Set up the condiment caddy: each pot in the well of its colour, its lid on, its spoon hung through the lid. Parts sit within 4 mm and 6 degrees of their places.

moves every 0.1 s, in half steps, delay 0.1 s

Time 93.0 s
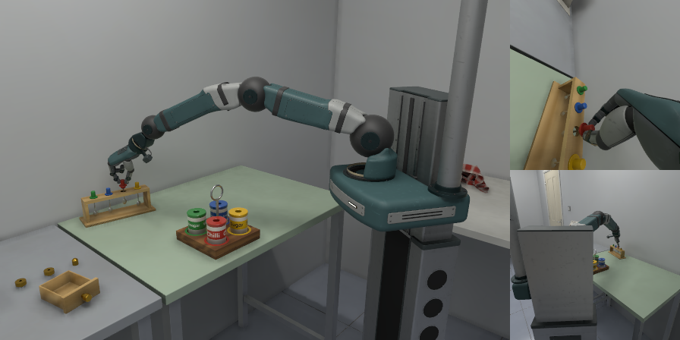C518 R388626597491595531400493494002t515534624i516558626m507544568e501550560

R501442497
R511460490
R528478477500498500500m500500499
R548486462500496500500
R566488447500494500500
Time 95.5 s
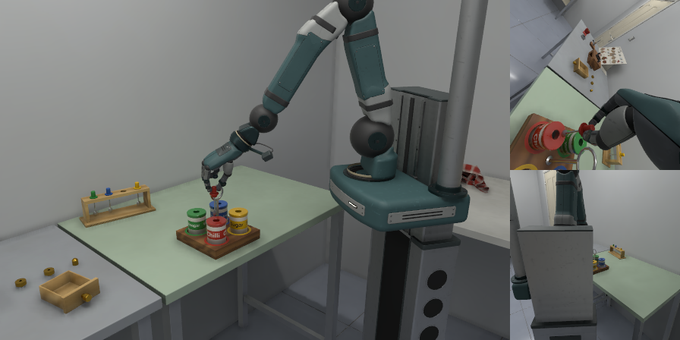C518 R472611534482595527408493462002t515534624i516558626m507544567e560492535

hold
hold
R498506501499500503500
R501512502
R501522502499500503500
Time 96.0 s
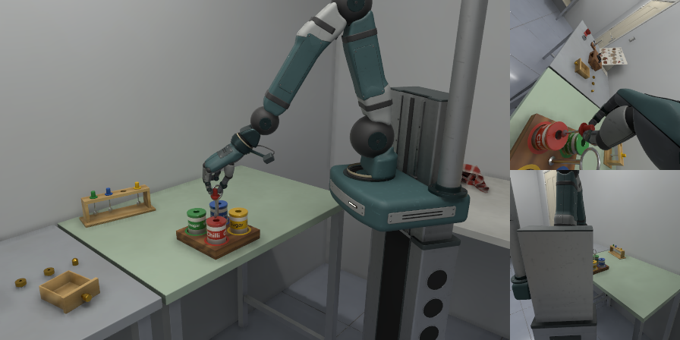C518 R473613533481594527408493461002t515534624i516558626m507544567e559492535

R501530502
R501544502500500500500
R500552500
R500552500
R500548500
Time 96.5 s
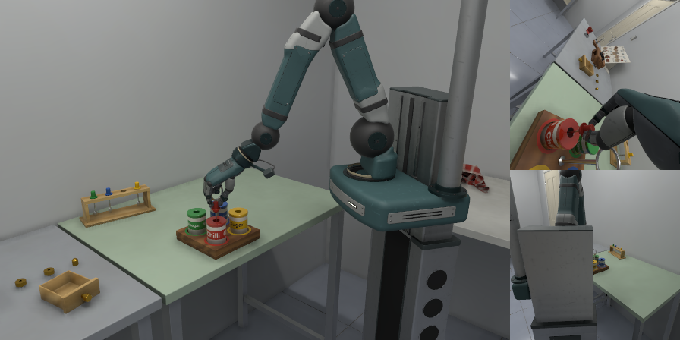C518 R473624533481594527408492462002t515534624i516558626m507544567e549496535

R500536500
R500526500
hold
R500504500
hold
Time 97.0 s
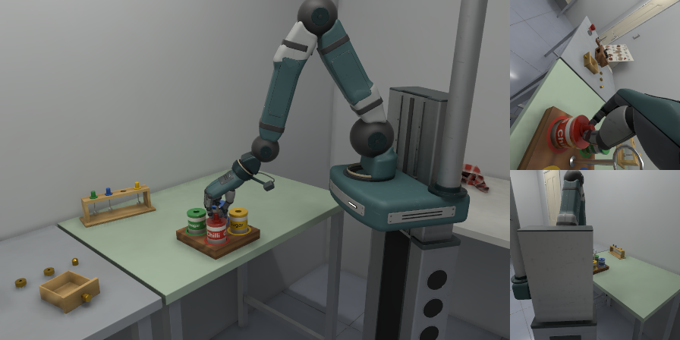C518 R473631533481594527408492462002t515534624i516558626m507544567e539500535

hold
R500498500t501505499i501495499
Rt500502500i500498500
R500496500t500499500i500501500
R500492500t500497500i500503500
R500480500t500495499i500505499
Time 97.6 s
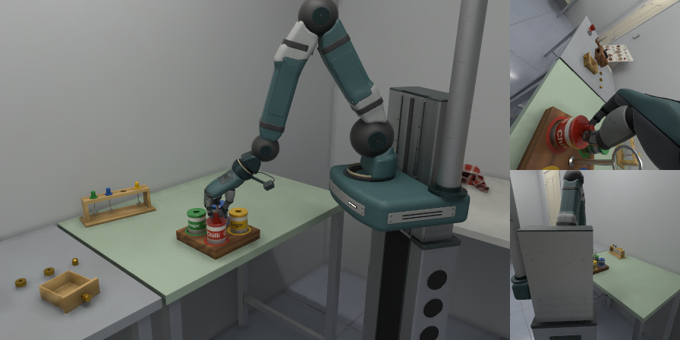C518 R473630533481594527408492462004t515532625i516559626m507544567e540500535

R500470500t500493499i499508499m500500502
R492472501499502503500t500497500i499506500
R482480502495506504500i499503500m500500502
R470488504492510507500m500500502
R460492508489514510500
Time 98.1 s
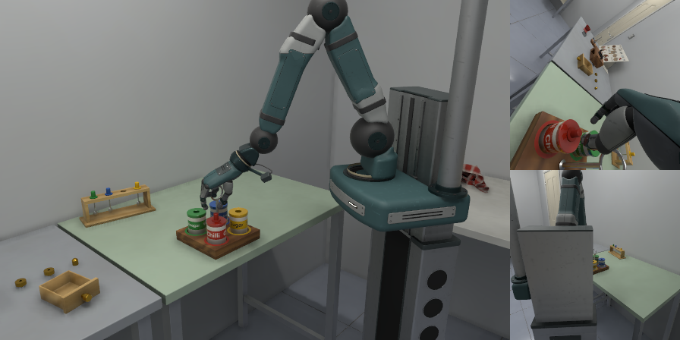C518 R470624534479595525407489465013t515527624i515567625m507544569e545497535

R447492512486518514500m499500502
R435492519482520515500m499500502
R425496527482522515500m500500502
R418498531480524516500m500500502
R415498536478526514500i500499500m500500502
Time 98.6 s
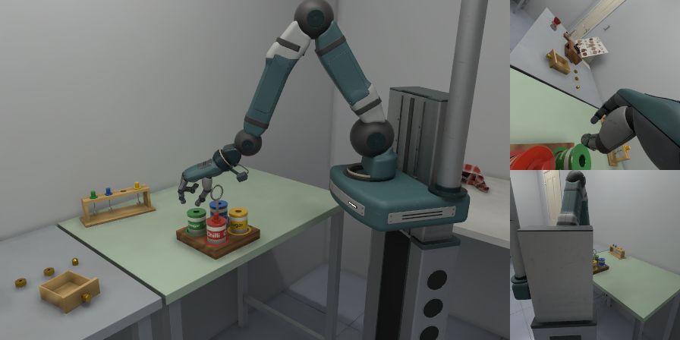C518 R452622538471595515405473485013t515527624i515567625m506543572e537501536

R413498542477526512500m500500502
R412498550478526510500
R411500555477526508500
R411500559477526506500
R412500563478526504500
